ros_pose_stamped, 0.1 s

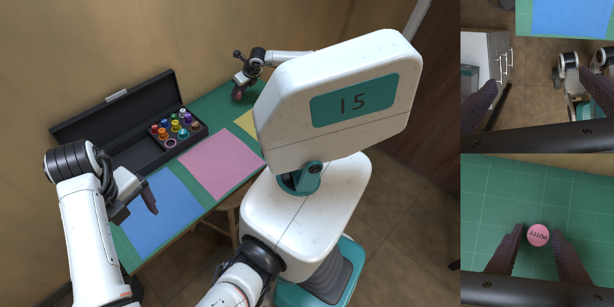R 565 -448 812, 41 -8 -91, -19 -98 0, 46. L 305 318 1067, 0 0 -100, 0 -100 0, 128. Base. Camera -20 366 1646, 38 -48 -79, -80 -60 -2
right_pose: {position: {x: 0.5646, y: -0.4484, z: 0.8124}, orientation: {x: 0.973, y: -0.091, z: 0.213, w: 0.021}}
right_gripper: {position: 0.0464}
left_pose: {position: {x: 0.3049, y: 0.3178, z: 1.0672}, orientation: {x: 1.000, y: 0.000, z: 0.000, w: 0.000}}
left_gripper: {position: 0.1280}
base: {forward: 0.0000, left: 0.0000, turn_left: 0.000}

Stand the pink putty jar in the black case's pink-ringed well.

right_pose: {position: {x: 0.5642, y: -0.4476, z: 0.8125}, orientation: {x: 0.972, y: -0.092, z: 0.213, w: 0.021}}
right_gripper: {position: 0.0264}
left_pose: {position: {x: 0.3048, y: 0.3178, z: 1.0671}, orientation: {x: 1.000, y: 0.000, z: 0.000, w: 0.000}}
base: {forward: -0.0002, left: 0.0000, turn_left: 0.000}
